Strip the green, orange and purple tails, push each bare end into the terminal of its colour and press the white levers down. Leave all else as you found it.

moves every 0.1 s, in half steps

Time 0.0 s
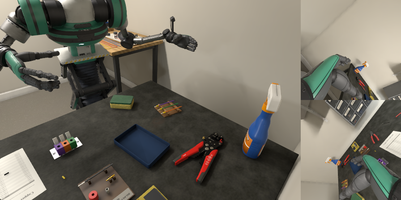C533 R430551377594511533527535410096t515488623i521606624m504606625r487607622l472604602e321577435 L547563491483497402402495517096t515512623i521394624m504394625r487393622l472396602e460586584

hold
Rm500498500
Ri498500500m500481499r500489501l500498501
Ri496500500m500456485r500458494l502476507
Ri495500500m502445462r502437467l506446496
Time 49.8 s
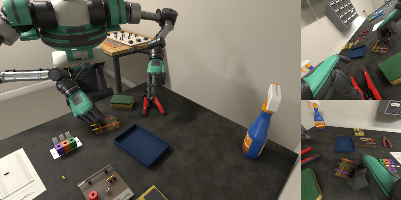C533 R454610387546586520541499409006t515532624i516561625m506543574r490540566l479539560e336567402 L503594411499595470504530595096t515512623i524394624m507394625r490460566l479461559e527541529

L505498487503556486500
L503498488503558486500
Ri499501500 L499500488503558486500
L499500488501558486500
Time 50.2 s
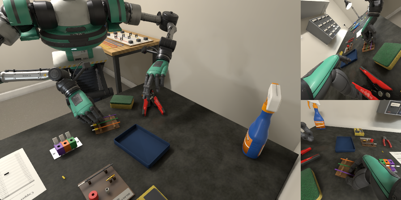C533 R454610387546586520541499409006t515532624i515562625m506544574r490540566l479539560e336567402 L504594408497596473547525584096t515512623i524394624m507394625r490460566l479461559e528544525

L499500488501558486500
L499502488503558486500
Ri499501501 L499502488503558486500e498530442
L501502488503558486500
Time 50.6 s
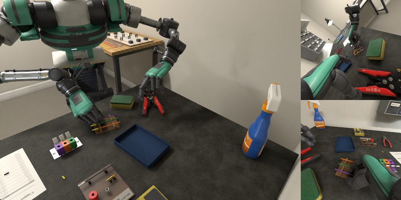C533 R454610387546586520541499409006t515532624i515561625m506544574r490540566l479539560e336567402 L504594406496597475579518558096t515512623i524394624m507394625r490460566l479461559e527551514

L503502488503556486500
L501504488503556486500
Ri499502500 L501504488503554486500
L501504490503550486500
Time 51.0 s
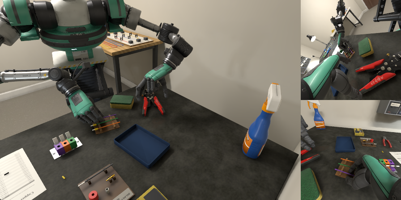C533 R454610387546586520541499409006t515532624i515561626m506543574r490540566l479539560e336567401 L505595404497597478597509524096t515512623i524394624m507394625r490460566l479461559e526555501

L501502492501540488500
L501500494501528492500
L502500496502514496500
hold
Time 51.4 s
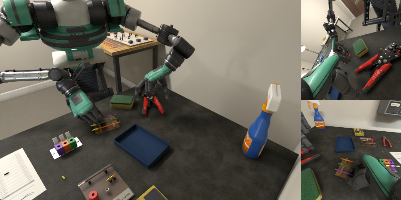C533 R454610387546586520541499409006t515532624i515562625m506544574r490540566l479539560e336567401 L505595403498598479600504507096t515512623i524394624m507394625r490460566l479461559e524556493

hold
L500500500500500500500
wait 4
Ri499502500
hold
hold
hold
Ri499502501
hold
R498502500 L498518502
R498496500i499500500 L497542506
R498494500t500504500i501495500 L497554508
